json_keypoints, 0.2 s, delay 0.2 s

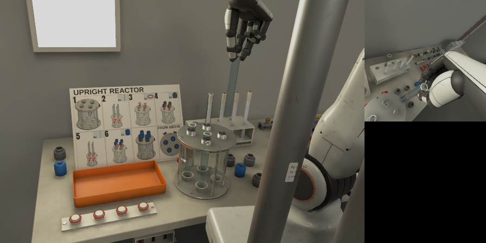R 472 63 455, 2 0 -100, 66 -75 1, 14, tips 22 48 176, 34 83 177, 8 83 177, -14 61 79, -31 59 72. Base. Camera -405 374 642, 89 -16 -42, -15 -99 7
{"arm": {"points": [468.9, 62.5, 575.2, 460.6, 75.2, 455.0, 482.7, 49.9, 455.4], "thumb": [21.6, 48.1, 176.0], "index": [34.0, 83.3, 177.4], "middle": [8.2, 82.7, 177.2], "ring": [-14.1, 60.9, 79.3], "little": [-31.1, 59.2, 72.0]}, "base": [0.0, 0.0, 0.000]}

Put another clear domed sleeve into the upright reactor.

{"arm": {"points": [430.5, 72.5, 564.9, 424.3, 80.3, 444.9, 436.7, 64.0, 444.9], "thumb": [23.6, 74.2, 166.6], "index": [31.3, 70.5, 172.9], "middle": [7.8, 69.7, 171.1], "ring": [-14.3, 61.0, 79.2], "little": [-30.5, 59.1, 72.0]}}
